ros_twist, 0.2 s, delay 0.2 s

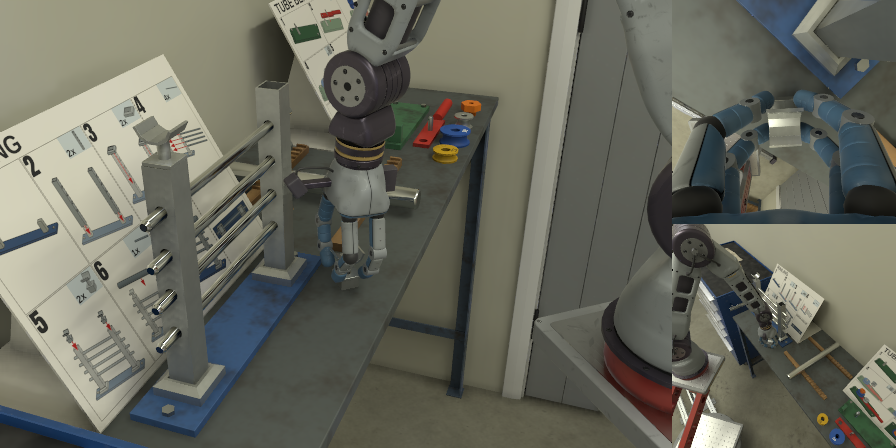R 525 -331 37, 7 -7 -100, 4 -100 7, 18, tips 18 -16 146, 18 17 146, -18 17 147, -18 -18 146. Base. Camera 819 445 539, -30 -83 -47, -94 34 0

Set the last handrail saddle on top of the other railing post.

twist: {linear: {x: 0.000, y: 0.000, z: 0.000}, angular: {x: 0.00, y: 0.00, z: 0.00}}
gripper: {position: 0.003}
thumb: {thumb_x: 0.000, thumb_y: 0.008, thumb_z: 0.000}
index: {index_x: 0.000, index_y: -0.014, index_z: 0.000}
middle: {middle_x: 0.000, middle_y: -0.014, middle_z: 0.000}
ring: {ring_x: 0.000, ring_y: -0.010, ring_z: 0.001}
cmd_vel: {linear: {x: 0.000, y: 0.000}, angular: {z: 0.00}}
